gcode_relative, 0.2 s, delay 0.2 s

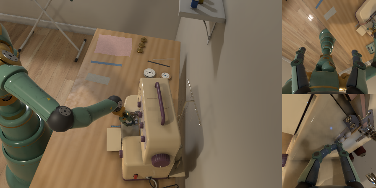R 402 -448 126, 36 -30 -88, 93 20 31, 0, tips 0 11 91, 0 16 104. L 360 -13 566, 0 0 -100, 0 -100 0, 83, tips 0 50 96, 0 -49 97. Camera 4 -888 1069, 45 46 -77, 79 -61 10

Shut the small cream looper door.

T1 G91 G1 X-14.6 Y0.5 Z7.1 A-2.9 B-0.1 C3.3 S0.0
T1 M100 (index) 0.0 4.3 0.3
T2 G91 G1 X-0.8 Y-1.0 Z0.1
